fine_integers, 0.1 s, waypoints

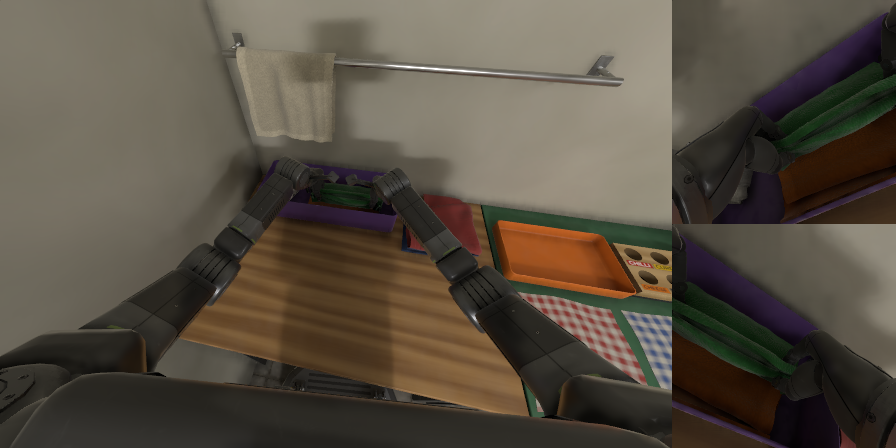R 624 -70 832, 7 10 -99, 99 -10 6, 4, tips 16 32 125, 21 51 126, 8 50 126, -13 47 122, -28 88 109. L 643 113 833, 5 -11 -99, -99 10 -6, 2, tips 15 -33 126, 21 -50 126, 1 -50 127, -13 -48 122, -28 -49 109. Base. Head 5 52. Camera 76 7 1418, 60 5 -80, 9 -100 0
62400,-6998,83173,-23043,-20863,-1859,406,1629,3162,12517,2053,5111,12585,838,5026,12562,-1278,4684,12202,-2776,8839,10949,64250,11285,83257,20793,-22971,1854,212,1471,-3314,12551,2115,-5036,12565,135,-5015,12673,-1299,-4776,12208,-2784,-4863,10948,0,0,0,873,9055

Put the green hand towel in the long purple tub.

62203,-6941,82981,-22990,-20786,-1753,0,1955,7025,10648,1881,3048,11571,541,3885,11969,-1269,4716,12172,-2723,8848,10947,64097,11301,83056,20762,-22920,1728,0,1973,-7392,10606,1883,-3010,11594,472,-3874,11994,-1283,-4744,12179,-2763,-4942,10947,5,5,0,945,8886
